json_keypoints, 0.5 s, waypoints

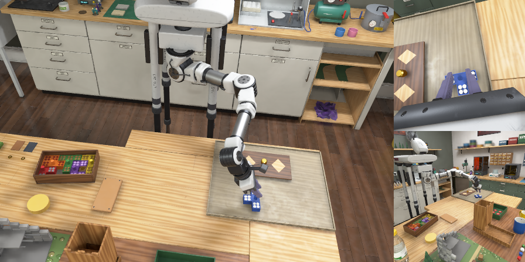R 777 384 85, -6 56 -83, 100 8 -1, 30. Base. Camera 1599 209 1137, -73 -6 -68, -12 99 3
{"arm": {"points": [784.1, 317.0, 185.0, 752.5, 381.7, 85.8, 801.9, 385.7, 85.1]}, "base": [0.0, 0.0, 0.000]}

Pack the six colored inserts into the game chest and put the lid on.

{"arm": {"points": [780.7, 312.5, 147.3, 749.5, 377.5, 48.2, 798.9, 381.4, 47.5]}, "base": [0.1, 0.0, 0.000]}
